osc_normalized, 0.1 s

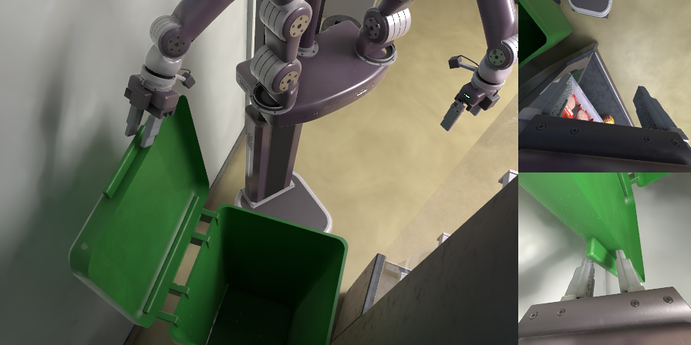R 120 -580 1399, 17 -53 -83, 92 40 -6, 34. L 393 188 1290, 0 0 -100, 0 100 0, 94. Camera 690 -667 2113, -43 31 -85, 52 85 4

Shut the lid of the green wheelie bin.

[0.096, 0.100, 0.003, -0.023, 0.056, 0.066, 0.27, 0.002, 0.002, -0.001, 0.000, 0.000, 0.000, -1.00]
